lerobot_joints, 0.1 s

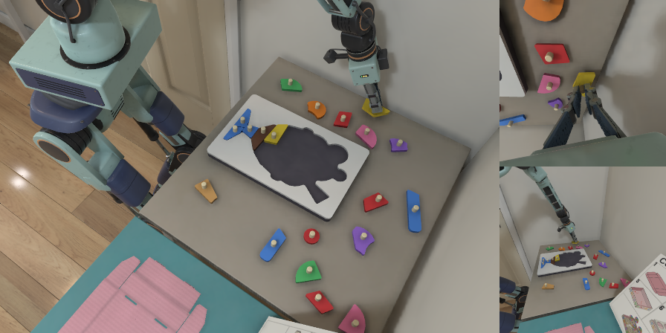R joints -10 57 15 89 -55 18 57, 656 207 797, 40 6 -91, -16 99 0, 10. Torso joints 369. Base. Camera 563 -558 1634, -16 49 -86, 95 31 0
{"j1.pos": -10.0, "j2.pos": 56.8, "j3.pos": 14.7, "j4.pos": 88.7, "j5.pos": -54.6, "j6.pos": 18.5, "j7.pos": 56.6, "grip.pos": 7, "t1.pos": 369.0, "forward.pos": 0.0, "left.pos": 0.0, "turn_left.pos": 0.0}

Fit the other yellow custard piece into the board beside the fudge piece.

{"j1.pos": -10.0, "j2.pos": 52.3, "j3.pos": 14.5, "j4.pos": 92.0, "j5.pos": -52.8, "j6.pos": 19.9, "j7.pos": 58.2, "grip.pos": 0, "t1.pos": 369.0, "forward.pos": -0.1, "left.pos": 0.1, "turn_left.pos": 0.0}
